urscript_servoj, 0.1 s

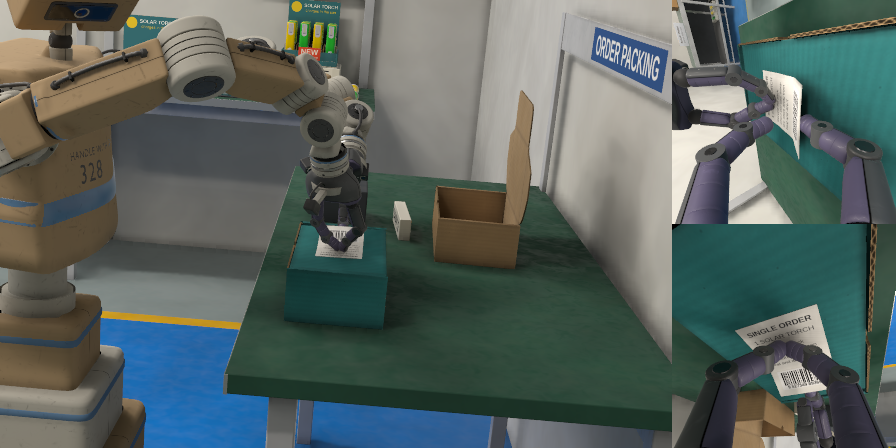R joints 123 4 -121 75 -43 30 18, 514 -28 881, 17 35 -92, -91 42 0, 0, tips 0 -5 144, 0 7 146. L joints 108 26 -114 74 -21 44 78, 514 45 901, 0 -81 -59, 0 59 -81, 23, tips 0 22 146, 0 -18 146. Torso joints 354. Base. Camera 534 -1648 1347, -2 97 -26, 100 4 8
servoj([2.1444, 0.0732, -2.1203, 1.3018, -0.7447, 0.5252, 0.3192]) # right
rq_move(255) # right
set_thumb([0.000, -0.005, 0.144]) # right
set_index([0.000, 0.007, 0.146]) # right
servoj([1.8776, 0.4557, -1.9833, 1.2936, -0.3588, 0.7622, 1.3545]) # left
rq_move(209) # left
set_thumb([0.000, 0.022, 0.146]) # left
set_index([0.000, -0.018, 0.146]) # left
set_torso([0.354])
set_base([0.000, 0.000, 0.0000])

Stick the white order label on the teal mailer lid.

servoj([2.1305, 0.0682, -2.1263, 1.2981, -0.7425, 0.5232, 0.3171]) # right
rq_move(254) # right
set_thumb([0.000, 0.006, 0.140]) # right
set_index([0.000, -0.010, 0.139]) # right
servoj([1.8800, 0.4578, -1.9832, 1.2945, -0.3599, 0.7638, 1.3545]) # left
rq_move(213) # left
set_thumb([0.000, 0.020, 0.146]) # left
set_base([0.000, 0.000, 0.0001])
